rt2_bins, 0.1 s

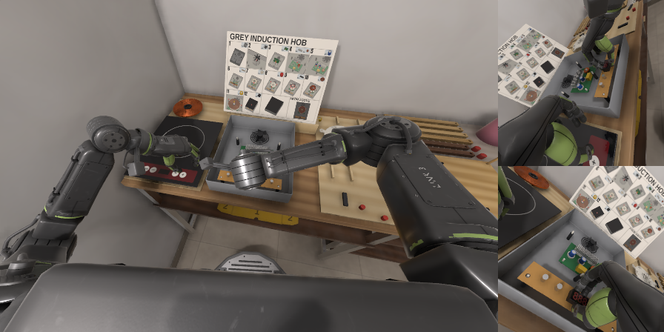R 386 18 75, 0 1 -100, 99 -14 -1, 14, tips 14 33 124, 23 62 125, 5 62 125, -10 43 56, -22 42 51. L 399 224 108, 3 -1 -100, -59 81 -3, 37, tips 15 -21 124, 23 -73 125, 7 -72 125, -10 -40 66, -22 -39 60. Base. Head 3 55. Camera 95 5 555, 57 3 -82, 5 -100 0

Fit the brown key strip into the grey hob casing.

0 128 128 126 128 128 128 255 128 128 128 128 128 128 128 128 128 128 128 128 128 128 128 128 128 128 128 128 128 157 128 128 128 128 128 128 128 128 128 128 128 128 128 128 128 128 128 128 128 128
